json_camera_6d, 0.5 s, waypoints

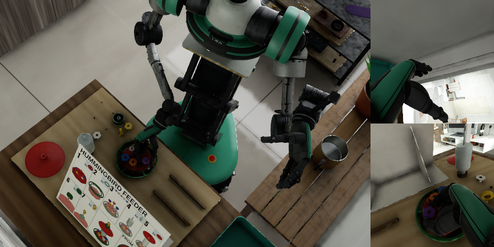R -150 135 1661, 1 96 28, -99 5 -14, 17, tips 15 24 124, 15 70 125, 6 43 74, -10 41 66, -21 39 59. L 217 92 1048, -86 34 -38, -39 -92 6, 96, tips 15 12 123, 21 -106 124, 4 -106 125, -13 -107 122, -28 -104 102. Base. Camera 1628, 10 -44 -89
{"right": {"position": [-0.150, 0.135, 1.661], "rotation": [0.151, 0.276, -0.949, -0.988, 0.049, -0.143], "gripper": 0.017, "thumb": [0.015, 0.024, 0.124], "index": [0.015, 0.070, 0.125], "middle": [0.006, 0.043, 0.074], "ring": [-0.010, 0.041, 0.066], "little": [-0.021, 0.039, 0.059]}, "left": {"position": [0.217, 0.092, 1.048], "rotation": [0.328, -0.204, -0.923, -0.394, -0.917, 0.063], "gripper": 0.096, "thumb": [0.015, 0.012, 0.123], "index": [0.021, -0.106, 0.124], "middle": [0.004, -0.106, 0.125], "ring": [-0.013, -0.107, 0.122], "little": [-0.028, -0.104, 0.102]}, "base": [0.000, 0.000, 0.000]}

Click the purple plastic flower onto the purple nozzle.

{"right": {"position": [-0.150, 0.135, 1.660], "rotation": [0.151, 0.276, -0.949, -0.989, 0.049, -0.143], "gripper": 0.000, "thumb": [0.016, 0.042, 0.119], "index": [0.017, 0.051, 0.121], "middle": [0.006, 0.043, 0.071], "ring": [-0.010, 0.041, 0.063], "little": [-0.021, 0.039, 0.057]}, "left": {"position": [0.216, 0.092, 1.048], "rotation": [0.327, -0.204, -0.923, -0.394, -0.917, 0.063], "gripper": 0.096, "thumb": [0.015, 0.012, 0.123], "index": [0.021, -0.106, 0.124], "middle": [0.004, -0.106, 0.125], "ring": [-0.013, -0.107, 0.122], "little": [-0.028, -0.104, 0.102]}, "base": [0.000, 0.000, 0.000]}
